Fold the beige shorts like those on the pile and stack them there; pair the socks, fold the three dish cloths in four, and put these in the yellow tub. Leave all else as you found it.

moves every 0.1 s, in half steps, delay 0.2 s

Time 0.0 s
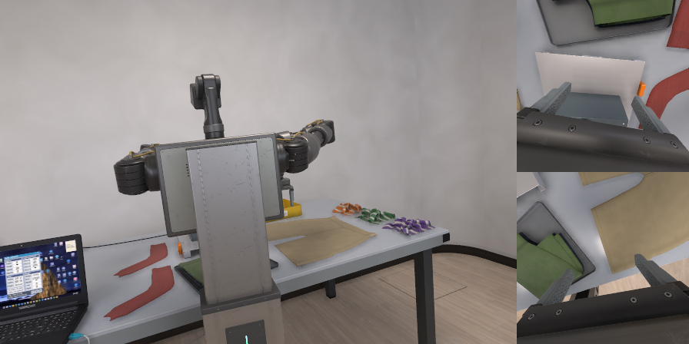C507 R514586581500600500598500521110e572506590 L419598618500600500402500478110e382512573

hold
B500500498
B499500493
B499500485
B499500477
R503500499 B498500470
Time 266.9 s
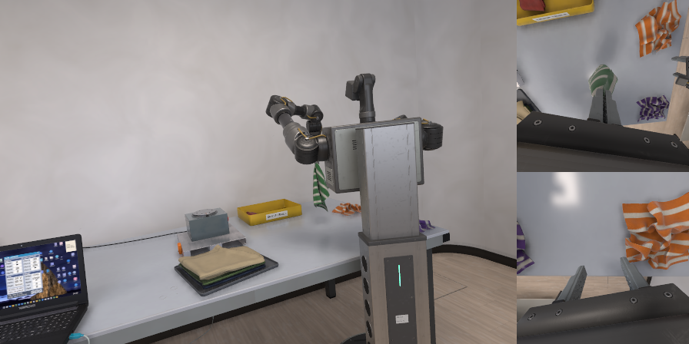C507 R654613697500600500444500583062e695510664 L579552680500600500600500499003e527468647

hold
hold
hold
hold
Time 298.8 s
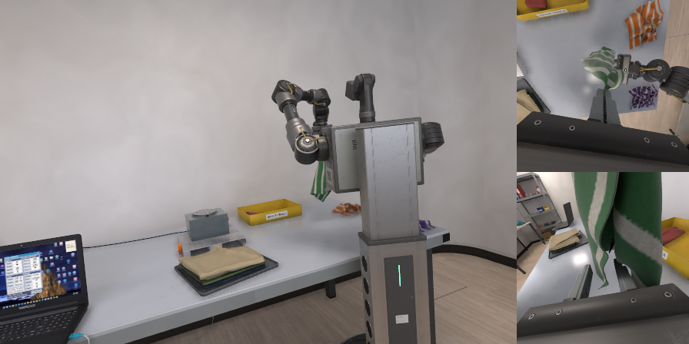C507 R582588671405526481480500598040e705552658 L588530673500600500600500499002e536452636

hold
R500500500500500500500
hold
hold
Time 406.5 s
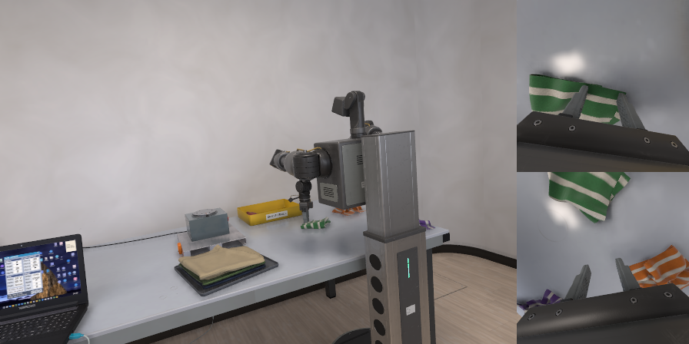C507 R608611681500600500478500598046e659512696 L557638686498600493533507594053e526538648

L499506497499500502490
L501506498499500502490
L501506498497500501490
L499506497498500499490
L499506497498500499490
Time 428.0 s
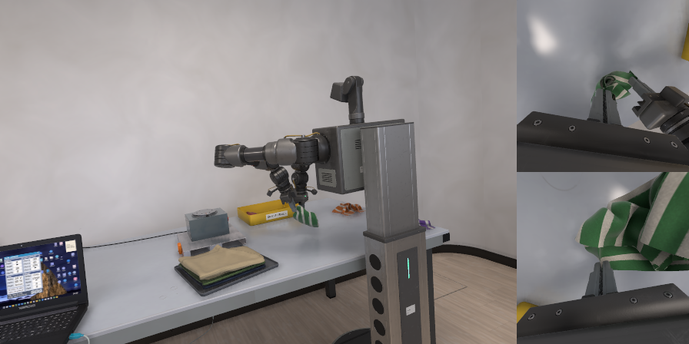C507 R549620660497600495456495410003e603519677 L536603633529592527534464587003e460521598

R527444523482518509500 L497478521499522522500
R530442516486518507500 L499476522498522519500
R534442512492520503500 L501472522497522512500
R536440508497524501500 L502466523498524508500
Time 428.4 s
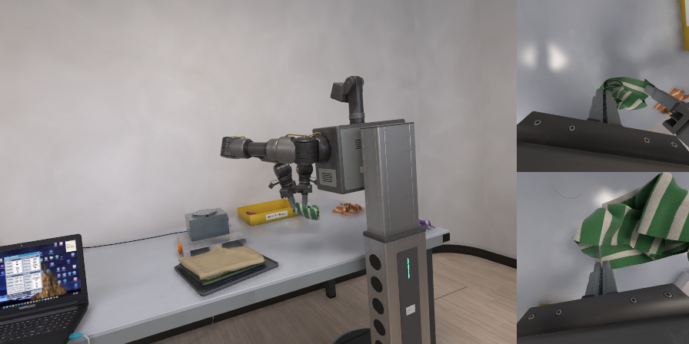C507 R555607668488598483445479419003e622513689 L535599638517596521553473580003e469510611

R535440505501526498500 L504462524498526504500
R536438503502526496500 L504458524499526502500
R539438502502526496500 L506456520497526501500
R539438501501526498500e544452505 L509454519497526501500e513458500
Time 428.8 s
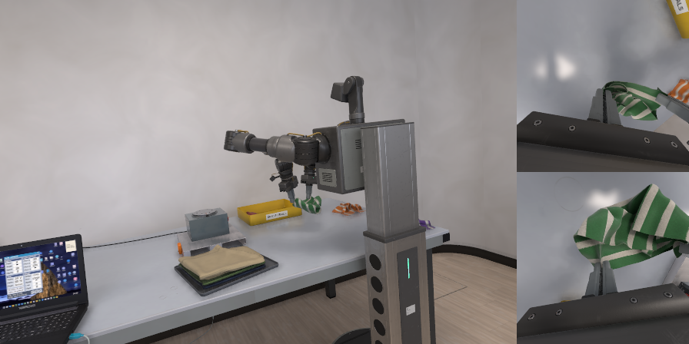C507 R562596670484597483434477428003e630507692 L536593642515597517566477571003e471505612

R540440499501524498500 L513452515499526502500
R539440496501524498500 L515450511499524502500
R539444492501522498500 L518450508499524502500
R539444487500522500500 L520446509500522500500
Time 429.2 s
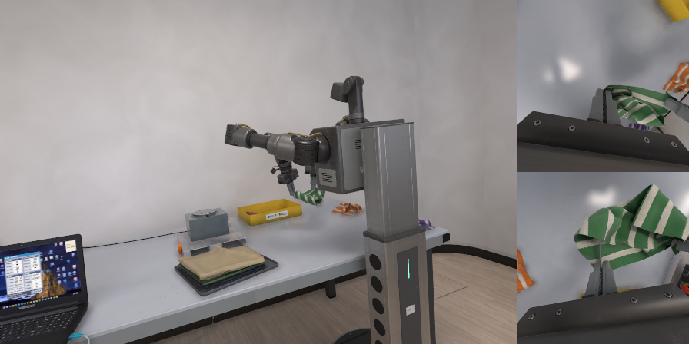C507 R569584670483598487422479441003e639498693 L537584646517598513578478559003e473497612

R541444484498522499500 L523444508500522500500
R540446481498522499500 L523442506500522500500
R533456480498516499500 L522452506500518500500
R525470485500512500500 L516466503500512500500
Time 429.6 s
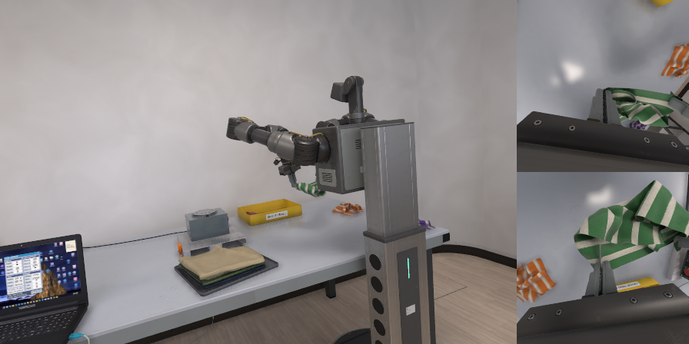C507 R577573668481598490414479454003e647491693 L541573648519598510586479546003e476490613

R512484492 L508482502
hold
hold
L497500501500502500500
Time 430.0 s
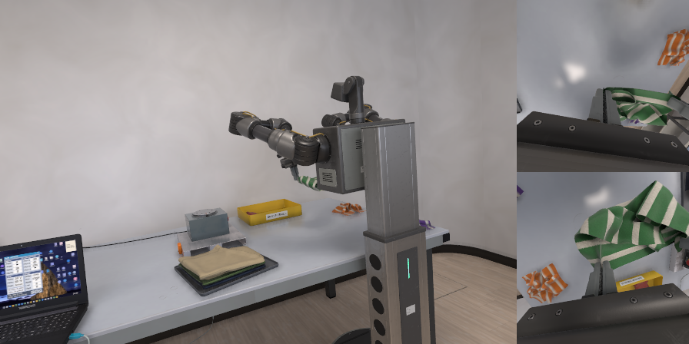C507 R583566665480598492410479462003e653486692 L545566649519598508590479538003e479485613

L500500500
hold
hold
hold
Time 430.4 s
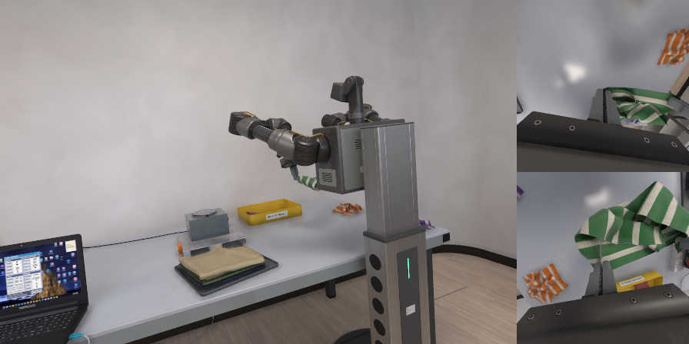C507 R582566665480598492410479462003e653486692 L544566649519598508590479537003e479485613

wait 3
R496498509507500503500 L496500509507500503500
R493498519515500507500 L492500518515500505500
R488498530524500511500 L487498529524500509500
R486500535531500514500e493482490 L483498536533500511500
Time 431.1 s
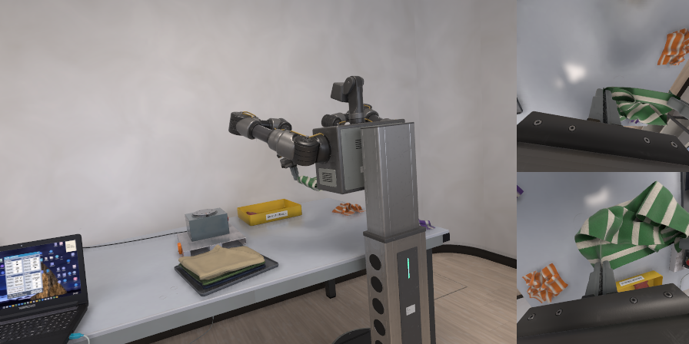C507 R582566665480598493410479462003e653486692 L544566649519598510591479537003e479485613

R483498541534500516500e491482491 L483498541536500512500
R485496542534500516500 L481498540536500512500
R485496542534500516500 L481496540535502514500e507494503
R485496542534500516500 L481498540535502514500e508498506
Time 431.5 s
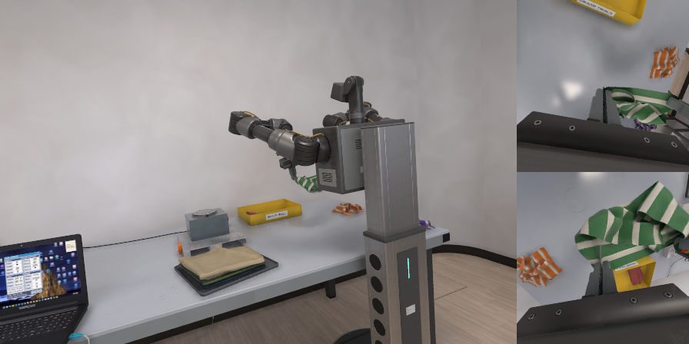C507 R579566672471595512412478458003e652483691 L541566656512595529592478533003e479485612

R485496542534500516500 L483496541536500512500
R483494541536498517500 L482496538536500512500
R484496539537498515500e471492491 L482494538538500513500
R486494540534500516500e467482485 L482494538536502512500
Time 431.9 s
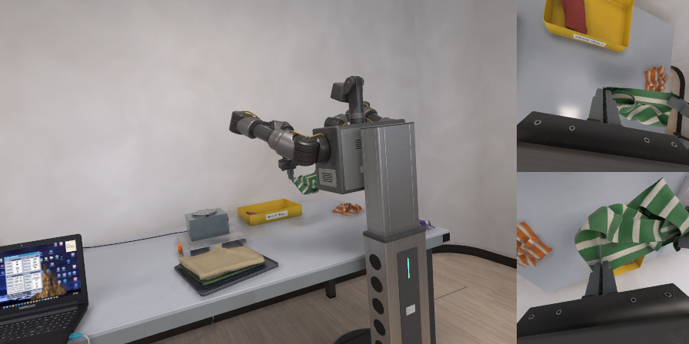C507 R576565681461586533415479452003e649483690 L538565665504586551594479527003e480485614

R486494540534500516500e467488487 L482496538535502514500e515508520
R486494540534498516500e461494489 L482496538535502514500e519502520
R487498538535498514500e452496484 L483496536535502514500e520510524
R489496539534498516500e446500484 L483496536535502514500e513526524
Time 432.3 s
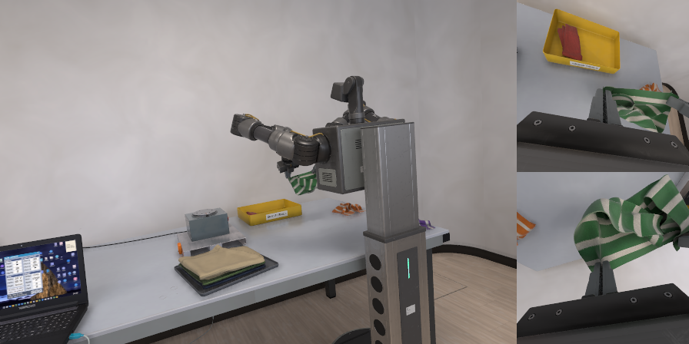C507 R573564689451570552417482447003e643481688 L534564672498570571596482521003e481487617

R487498538534498516500e437504479 L481498535536502512500
R488496536533500515500e422500468 L481496535534502512500
R490496531528500511500e418498462 L485498528528500511500
R493496521521500507500e429498463 L487498518520500509500
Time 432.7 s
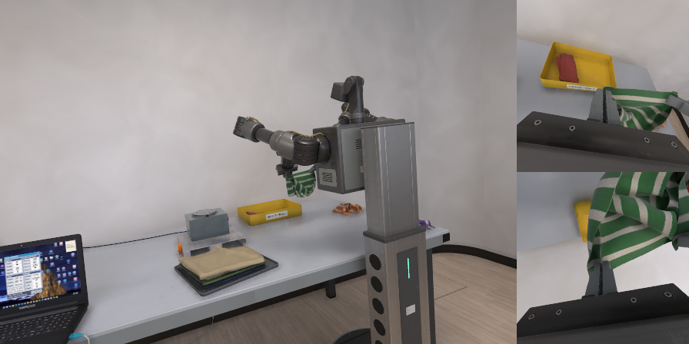C507 R570563696443550565420486441003e633481685 L531563680493550586598486515003e484492621

R497496512511500505500e456496475 L493498510511500505500
hold
hold
hold
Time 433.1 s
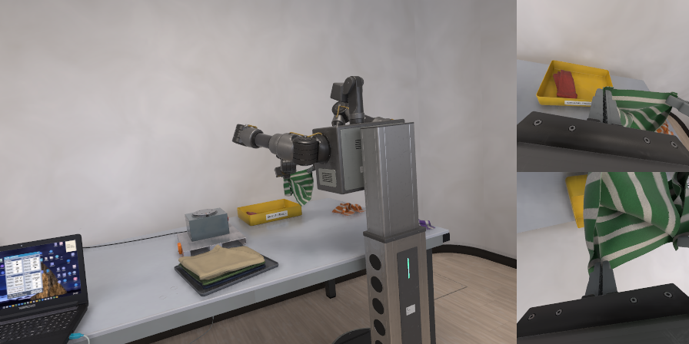C507 R568563701440537571421490439003e621481679 L529563684491536593599490513003e481501622

hold
hold
hold
hold
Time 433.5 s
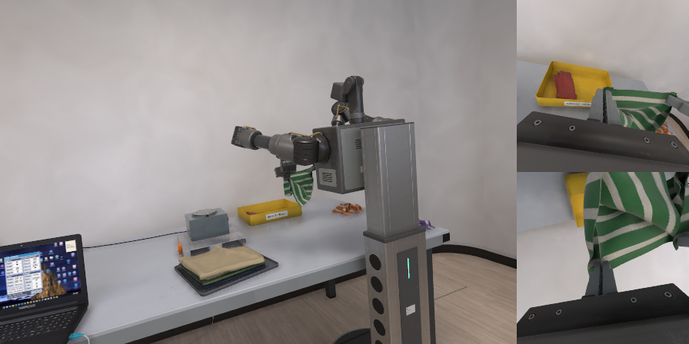C507 R568563701440536571421490439003e620481678 L529563684492536593599489513003e480502622

hold
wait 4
R503500499
R506500501 L495500497
R509500504 L491500496
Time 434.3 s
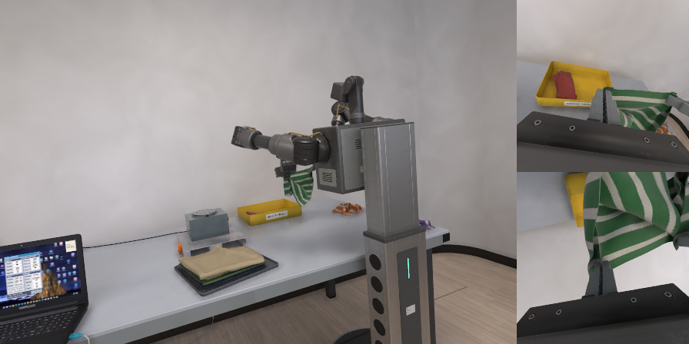C507 R568563701440536572421490439003e620481678 L529563684492536593599489513003e480502622

R511500505 L489502495
R500500500500500500500 L500500500500500500500
L501502503e522476519
Le525470518
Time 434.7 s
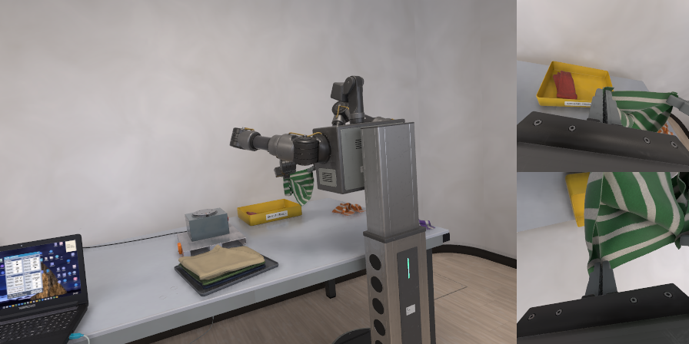C507 R569563701440536571421490439003e621481679 L528562684492536593599489513004e477504620

hold
hold
hold
hold
